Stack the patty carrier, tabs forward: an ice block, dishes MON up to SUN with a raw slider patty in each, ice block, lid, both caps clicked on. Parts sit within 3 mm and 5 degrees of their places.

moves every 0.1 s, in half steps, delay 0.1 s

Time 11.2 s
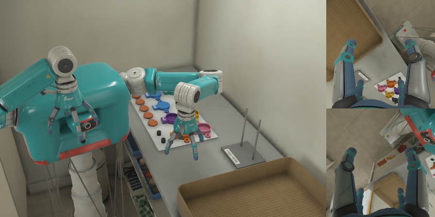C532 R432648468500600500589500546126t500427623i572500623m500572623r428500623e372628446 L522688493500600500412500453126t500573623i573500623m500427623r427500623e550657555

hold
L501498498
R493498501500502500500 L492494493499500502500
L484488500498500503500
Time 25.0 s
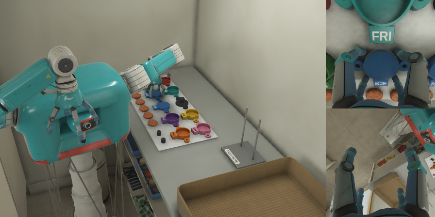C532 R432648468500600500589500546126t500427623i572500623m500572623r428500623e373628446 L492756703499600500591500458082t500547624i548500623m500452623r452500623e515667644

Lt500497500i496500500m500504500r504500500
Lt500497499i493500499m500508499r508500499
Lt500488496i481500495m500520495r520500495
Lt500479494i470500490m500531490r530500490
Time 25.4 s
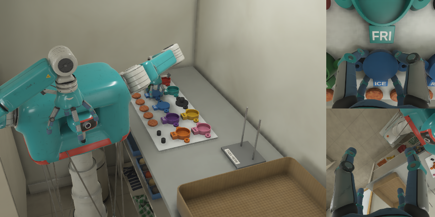C532 R432648468500600500589500546126t500427623i572500623m500572623r428500623e373628446 L492756703499600500591500458070t500541623i541500623m500458623r458500623e515667644

Li472500491m500529491r529500491
Lt500481495
hold
hold
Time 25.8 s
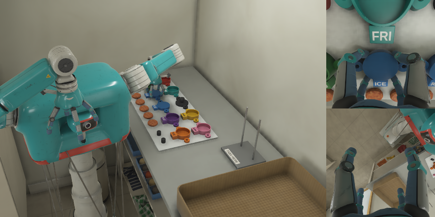C532 R432648468500600500589500546126t500427623i572500623m500572623r428500623e373628446 L492756703499600500591500458068t500541623i541500623m500459623r459500623e515667644

L500474500
L502446497
L511424484
L524418465
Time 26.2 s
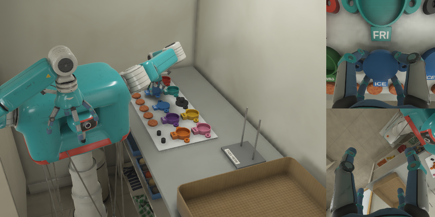C532 R432648468500600500589500546126t500427623i572500623m500572623r428500623e373628446 L493747702500600500591500458068t500541623i541500623m500459623r459500623e519662641

L540430444
L552450428
L558462420498502499500
L559464418
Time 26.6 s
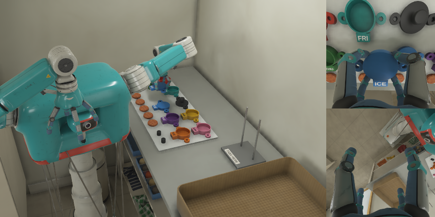C532 R432648468500600500589500546126t500427623i572500623m500572623r428500623e373628446 L502736690500600500591501458068t500541623i541500623m500459623r459500623e529653632

L559464418
L557462418
L557462418
L559464418
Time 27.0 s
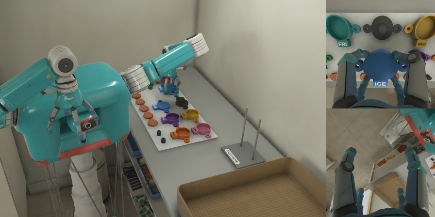C532 R432648468500600500589500546126t500427623i572500623m500572623r428500623e373628446 L517727669500600500590500457068t500541623i541500623m500459623r459500623e542641610

L558464420
L556464419
L558464420
L558462420
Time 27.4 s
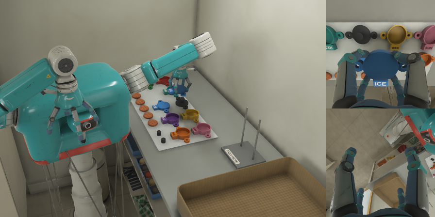C532 R432648468500600500589500546126t500427623i572500623m500572623r428500623e373628446 L529720652500600500590500457068t500541623i541500623m500459623r459500623e545632589

L556462419
L556462419
L558464420
L558464420
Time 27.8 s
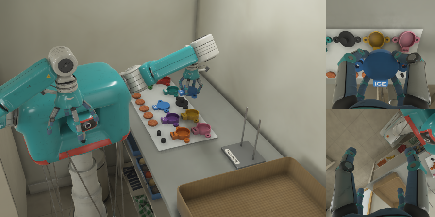C532 R432648468500600500589500546126t500427623i572500623m500572623r428500623e373628446 L541713636500600500590500457068t500540623i541500623m500459623r459500623e544629573

L556464419
L556462419e471492420
L558462420e470494426
L558462420e469498432
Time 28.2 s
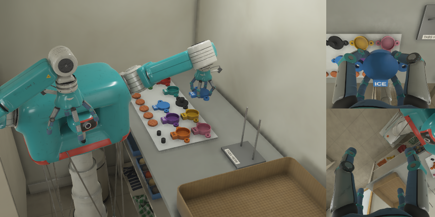C532 R432648468500600500589500546126t500427623i572500623m500572623r428500623e373628446 L555704616500600500590500457068t500540623i541500623m500459623r459500623e538627550

L558464420e471502438
L559464418e471506445
L559466418e474508451
L558470420e479512459
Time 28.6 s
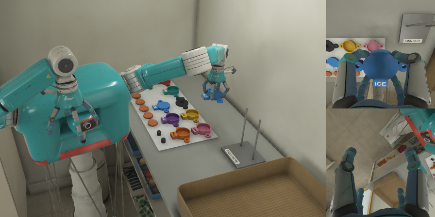C532 R432648468500600500589500546126t500427623i572500623m500572623r428500623e373629446 L568697598500600500590500457068t500540623i541500623m500459623r459500623e531628537

L559476418e483512465
L560482417e486514472
L560486417500500500500e490518476
L559490418e496520482
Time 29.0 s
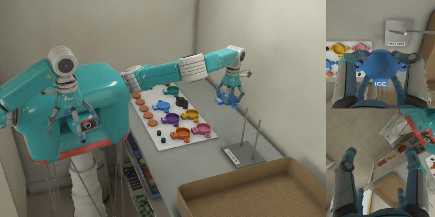C532 R432648468500600500589500546126t500427623i572500623m500572623r428500623e373629446 L581693580500600500590500457068t500540623i541500623m500459623r459500623e528631531

L554494424e502520488
L545496436e505518491
L530496459e504510497
L515496481
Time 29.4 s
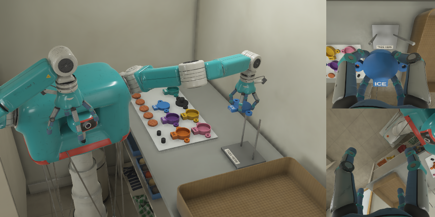C532 R432648468500600500589500546126t500427623i572500623m500572623r428500623e373628446 L591693566500600500590500457068t500540623i541500623m500459623r459500623e529635529

L506496494
hold
L499498502i472501492r528501492
L499498502i472501492r528501492
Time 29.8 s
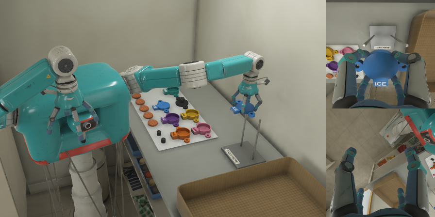C532 R432648468500600500589500546126t500427623i572500623m500572623r428500623e373629446 L592693564500600500590500457068t500540623i541500623m500459623r459500623e529635529

Li472501492r529501492
Li472501492m499529492r529501492
Li472501492m499529491r529501491
Li472501492m499529491r529501491
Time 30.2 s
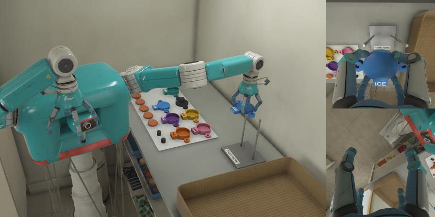C532 R432648468500600500589500546126t500427623i572500623m500572623r428500623e373629446 L592693564500600500590500457068t500540623i541500623m500459623r459500623e529635529

Li472501492m499529491r528501491
L498496503i472501492m499529492r528501492
Li472501492m499529492r528501492
Li472501492m499529491r529501491
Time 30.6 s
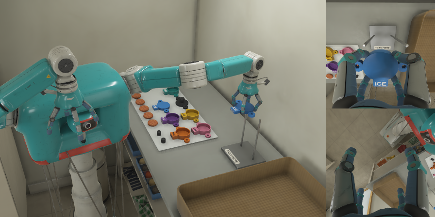C532 R432648468500600500589500546126t500427623i572500623m500572623r428500623e373629446 L592693564500600500590500457068t500540623i541500623m500459623r459500623e529635529

Li472501492m499529491r529501491
Li472502492m499529491r528502491
L512498502i472502492m499529491r528502491
L535502503i472502492m499529491r528502491
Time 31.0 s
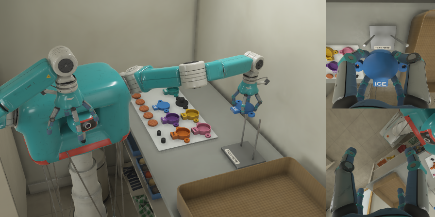C532 R432648468500600500589500546126t500427623i572500623m500572623r428500623e373629446 L593693565500600500590500457068t500541623i541500623m500459623r459500623e530636529

L545508505i472502492m499529491r528502491
L544512504t500482496i472502492m499529491r528502491
L530514503i472502492m499529491r528502491
L514516503500500500500i472502492m499529492r528502492
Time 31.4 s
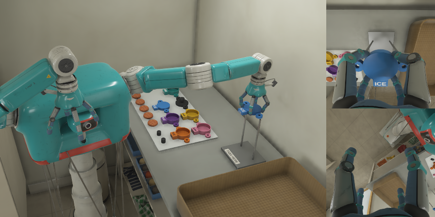C532 R432648468500600500589500546126t500427623i572500623m500572623r428500623e373629446 L601695565500600500590500457068t500541623i541500623m500459623r459500623e535639534

L503522502i472502492m499529492r528502492
L500528500i472502492m499529491r528502491e504512497
L499544502i473502492m499529491r529502491e503518495
L499568502i472502491m499529491r528502491e506530494
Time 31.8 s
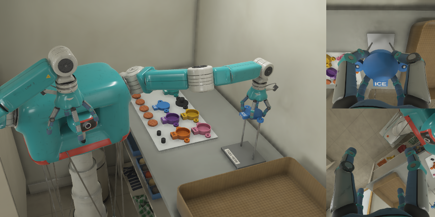C532 R432648467500600501589500546126t500427623i572500623m500572623r428500623e373629446 L602701565500600500590500457068t500541623i541500623m500459623r459500623e537642535

L499586502i472502492m499529492r528502492e508542493
L499596502i472502492m499529492r528502492e510550494
L499600502i472502492m499529491r528502491e511554497
L498602503i472502492m499529491r528502491
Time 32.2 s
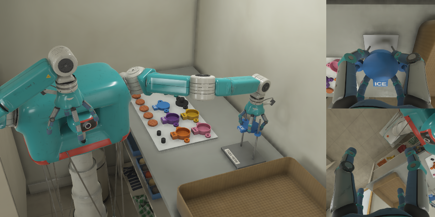C532 R432648468500600500589500546126t500427623i572500623m500572623r428500623e373629446 L602721565500600500590500457068t500541623i541500623m500459623r459500623e539651533

L498600503i472502492m499529491r528502491
L499598502i473502492m499529492r529502492
L499590502i473502492m499529491r529502491e502576501
L498572503i472502492m499529491r528502491e501574503
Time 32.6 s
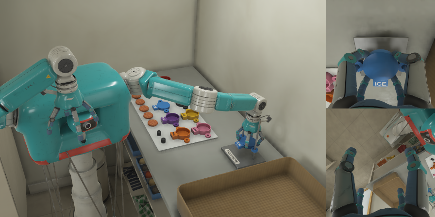C532 R432648468500600500589500546126t500427623i572500623m500572623r428500623e373629446 L602746565500600500590500457068t500541623i541500623m500459623r459500623e541669534

L498548503i472502492m499529491r528502491e498558503
L499528502i473502492m499529491r529502491
L499514502t500490498i486501497m499515497r515501497
Lt500500499i499500500m500500501r500500501
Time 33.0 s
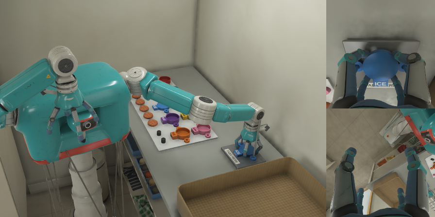C532 R432648468500600501589500546126t500427623i572500623m500572623r428500623e373628446 L602754565500600500590500457068t500541623i541500623m500459623r459500623e541677534

Lt500502500i501500500m500499500r499500500
Lt500502500i502500500m500498500r498500500
Lt500503500i503500500m500497500r497500500
Lt500507500i507500500m500493500r493500500
L499496502m500494500
Lr496500500
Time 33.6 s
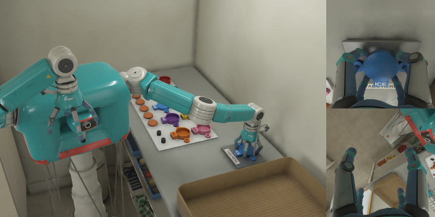C532 R432648468500600500589500546126t500427623i572500623m500572623r428500623e372628446 L602754565500600500590500457078t500546623i545500623m500454623r454500623e541677535

Lr499500500
hold
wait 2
L499472502t500500501
L499442502
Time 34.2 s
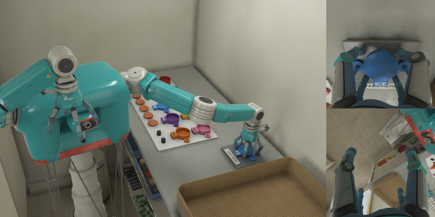C532 R432648468500600500589500546126t500427623i572500623m500572623r428500623e373628446 L602754565500600500590500457086t500550623i549500623m500450623r450500623e541677535

L499412502
L500396500
Re499500502 L500388500e495434493
L499386502e495432497
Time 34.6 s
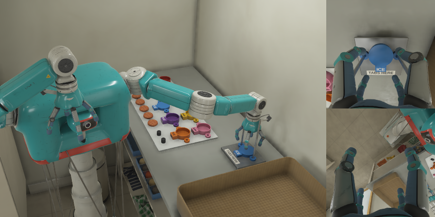C532 R432648468500600500589500546126t500427623i572500623m500572623r428500623e372628446 L602734565500600500590500457086t500550624i549500623m500450623r450500623e539664532

L499386502e493434501
L499388502
L499388502
L497390505
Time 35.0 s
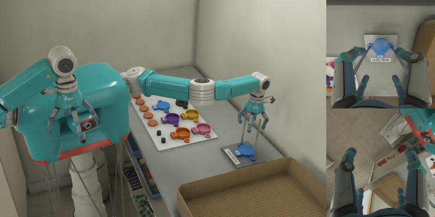C532 R432648468500600500589500546126t500427623i572500623m500572623r428500623e372628446 L602710565500600500590500457086t500550624i549500623m500450623r450500623e538651532

L488406525
L474426550e496454516
L461458574e497462517
L453484593e502476517
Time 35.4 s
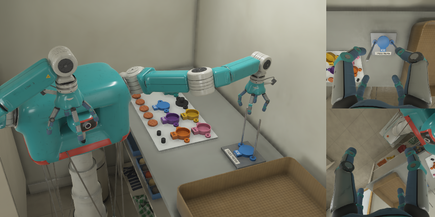C532 R432648467500600501589500546126t500427623i572500623m500572623r428500623e372628447 L599692572500600500590500457086t500550624i549500623m500450623r450500623e537641535

L450498598e509486521
R499498502 L449498600e512488527
L447498599500500500500e515486536
L447498599e516486541
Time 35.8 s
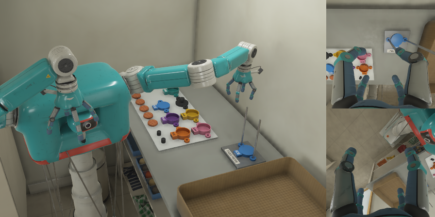C532 R432648468500600500589500546126t500427623i572500623m500572623r428500623e372628446 L589691591500600500590500457086t500550624i549500623m500450623r450500623e538639539

L447502599e518488546
L450510598e520492550
L452524595500498500500e523500557
L453534593e522506558
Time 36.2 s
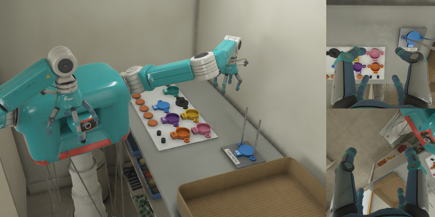C532 R432648468500600500589500546126t500427623i572500623m500572623r428500623e372628446 L577693614500600500590500457086t500550624i549500623m500450623r450500623e543636552

L451540592e521508565
L452542590e520508571
L454542591e517508576
L454540591
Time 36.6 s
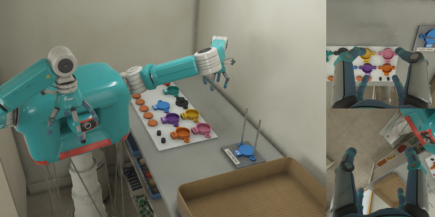C532 R432648468500600500589500546126t500427623i572500623m500572623r428500623e372628446 L566703634500600499591500458086t500550624i549500623m500450623r450500623e548638568

L451540592
L451542592
L452542590
L454540591
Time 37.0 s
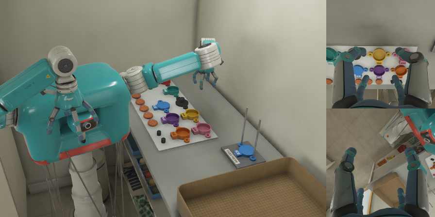C532 R432648468500600501589500546126t500427623i572500623m500572623r428500623e372628446 L556712654500600499591500458086t500550624i549500623m500450623r450500623e549641587

L454540591
L452542590
L452542590
L451540592
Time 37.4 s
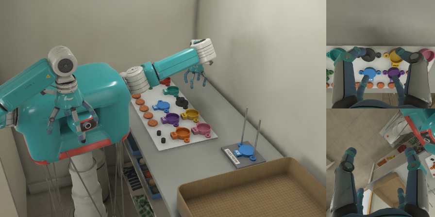C532 R432648468500600501589500546126t500427623i572500623m500572623r428500623e372628446 L546722673500600499591500458086t500550624i549500623m500450623r450500623e544645608

L452540590
L452542590500498500500
L452542590
L453540588
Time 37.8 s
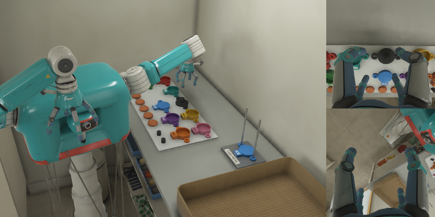C532 R432648468500600501589500546126t500427623i572500623m500572623r428500623e372628446 L535731693500600499591500459086t500550624i549500623m500450623r450500623e531651629

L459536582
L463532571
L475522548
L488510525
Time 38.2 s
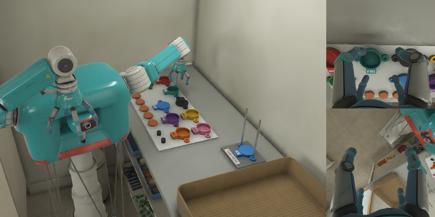C532 R432648468500600500589500546126t500427623i572500623m500572623r428500623e372628446 L527738708500600499591500459086t500550624i549500623m500450623r450500623e519659641

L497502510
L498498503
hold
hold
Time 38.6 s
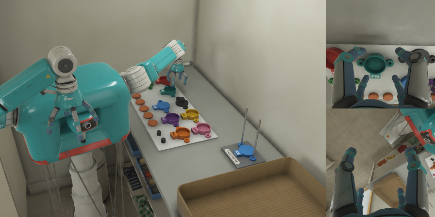C532 R432648468500600500589500546126t500427623i572500623m500572623r428500623e372628446 L526740711500600500591500459086t500550624i549500623m500450623r450500623e515663644

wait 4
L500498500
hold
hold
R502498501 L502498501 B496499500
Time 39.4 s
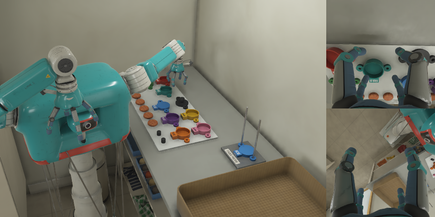C532 R432648468500600500589500546126t500427623i572500623m500572623r428500623e372628446 L526740712500600500591500459086t500550624i549500623m500450623r450500623e515663644

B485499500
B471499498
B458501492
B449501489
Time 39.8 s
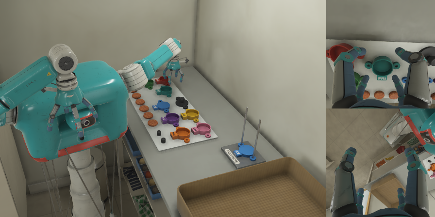C532 R430648475500600501588500547126t500427623i572500623m500572623r428500623e371628452 L519740721500600500592500461086t500550624i549500623m500450623r450500623e510663652

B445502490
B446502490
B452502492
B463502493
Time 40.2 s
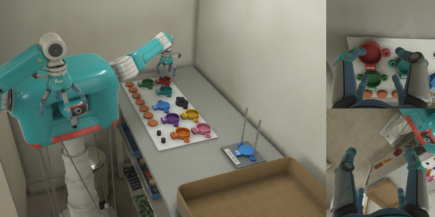C532 R416648498500600500589500546126t500427623i572500623m500572623r428500623e357628476 L508740743500600499592500460086t500550624i549500623m500450623r450500623e498663675

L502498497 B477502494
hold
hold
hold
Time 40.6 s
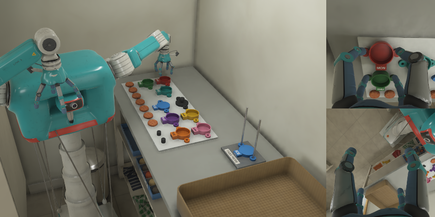C532 R413648502500600500589500545126t500427623i572500623m500572623r428500623e353628482 L507740746500600500591500459086t500550624i549500623m500450623r450500623e496663679

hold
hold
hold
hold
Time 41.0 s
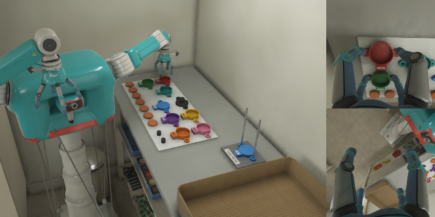C532 R413648503500600500589500545126t500427623i572500623m500572623r428500623e353628482 L507740746500600500591500459086t500550624i549500623m500450623r450500623e496663679

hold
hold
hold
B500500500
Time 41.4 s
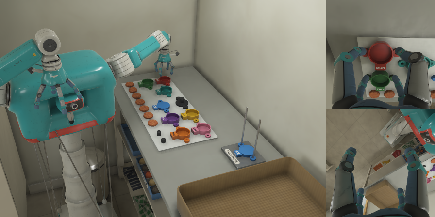C532 R413648503500600500589500545126t500427623i572500623m500572623r428500623e353628482 L507740746500600500591500459086t500550624i549500623m500450623r450500623e496663679

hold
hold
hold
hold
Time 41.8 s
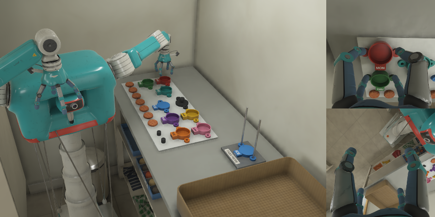C532 R413648503500600500589500545126t500427623i572500623m500572623r428500623e353628482 L507740746500600500591500459086t500550624i549500623m500450623r450500623e496663679

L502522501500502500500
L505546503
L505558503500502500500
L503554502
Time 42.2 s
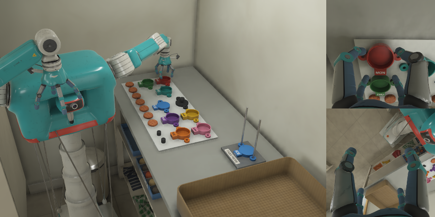C532 R413648503500600500589500545126t500427623i572500623m500572623r428500623e353628482 L508747746500600500591500458086t500550624i549500623m500450623r450500623e494667680

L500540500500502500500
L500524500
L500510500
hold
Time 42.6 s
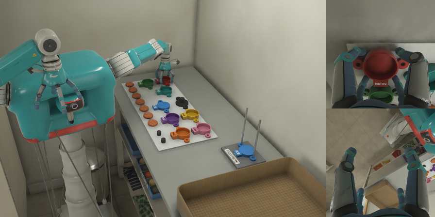C532 R413648503500600500589500545126t500427623i572500623m500572623r428500623e353628482 L508755746500600499590500457086t500550624i549500623m500450623r450500623e490676681

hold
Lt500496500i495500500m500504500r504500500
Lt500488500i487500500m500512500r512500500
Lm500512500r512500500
